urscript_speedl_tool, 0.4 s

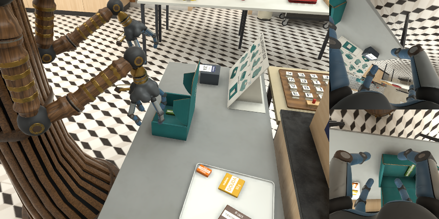R -63 718 917, 17 98 5, 76 -16 63, 109, tips 0 -64 179, 64 0 179, 0 64 179, -64 0 179. L -92 629 1393, 55 83 7, -83 54 10, 61, tips 0 41 179, 146 0 157, 0 -40 179, -146 0 158. Base. Camera 841, 0 60 80, 100 0 0

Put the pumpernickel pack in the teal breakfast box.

speedl(in_tool([-0.247, -0.100, 0.007, 0.08, 0.03, -0.12]), a=5) # right
rq_move(112) # right
set_thumb([0.000, 0.000, 0.000]) # right
set_index([0.000, 0.000, 0.000]) # right
set_middle([0.000, 0.000, 0.000]) # right
set_ring([0.000, 0.000, 0.000]) # right
speedl(in_tool([0.000, 0.001, -0.001, 0.00, 0.00, 0.00]), a=5) # left
rq_move(175) # left
set_thumb([0.000, 0.000, 0.000]) # left
set_index([0.000, 0.000, 0.000]) # left
set_middle([0.000, 0.000, 0.000]) # left
set_ring([0.000, 0.000, 0.000]) # left
set_base([0.000, 0.000, 0.000])
